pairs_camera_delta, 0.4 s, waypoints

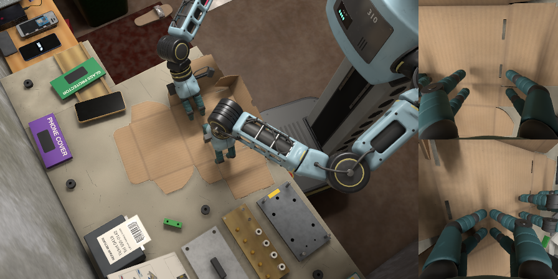R -42 -82 1216, 25 72 64, 30 57 -76, 3, tips 19 -10 131, 19 10 131, -19 10 131, -19 -9 131. L 25 18 1168, -6 33 94, 39 88 -28, 66, tips 19 37 132, 19 -46 131, -19 -43 131, -19 41 132. Base. Camera 1114, 5 -39 -92

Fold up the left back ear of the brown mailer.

R: position x=+2 y=+0 z=-1 rotation rx=+0.0 ry=-0.2 rz=+0.1 grip=+1 thumb thumb_x=+0 thumb_y=+0 thumb_z=+0 index index_x=+0 index_y=+1 index_z=+1 middle middle_x=+0 middle_y=+0 middle_z=+0 ring ring_x=+0 ring_y=+0 ring_z=+0 | L: position x=+16 y=+57 z=-39 rotation rx=+19.3 ry=-3.4 rz=+1.5 grip=-14 thumb thumb_x=+0 thumb_y=-8 thumb_z=+0 index index_x=+0 index_y=+6 index_z=+0 middle middle_x=+0 middle_y=+8 middle_z=+0 ring ring_x=+0 ring_y=-8 ring_z=+0 | base forward=+0 left=+0 turn_left=+0.0
